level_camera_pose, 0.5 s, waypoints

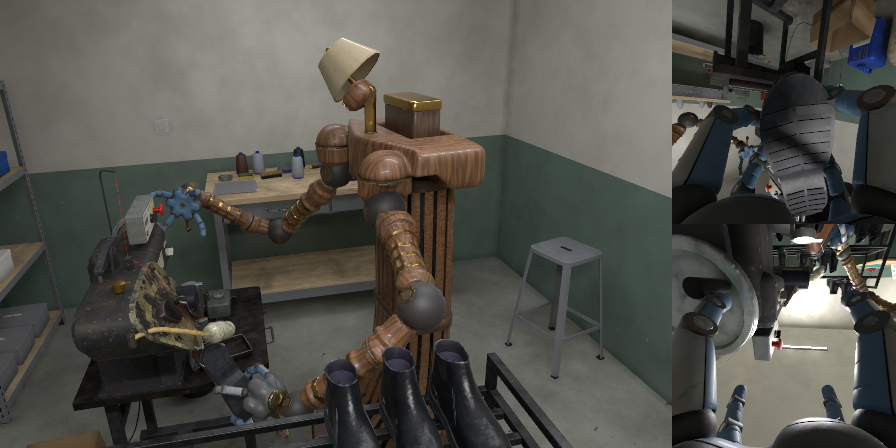R -591 615 1767, 11 0 -99, 71 -70 8, 195, tips 0 -105 181, 110 0 179, 0 110 179, -110 0 179. L -309 985 1250, -63 35 69, -27 73 -62, 96, tips 0 78 178, 35 -9 177, -3 -38 178, -78 15 178. Base. Camera 1823, -1 36 93, 100 4 0
R352654692511500401571430508195t500500500i500500500m500500500r500500500 L423746563437535569473573438096t500500500i500500500m500500500r500500500 B500500500

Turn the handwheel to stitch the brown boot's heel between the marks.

R330663687512500401570429508195t500492496 L423746563437535569469570436082t501465494i466529477m497542476r544461490
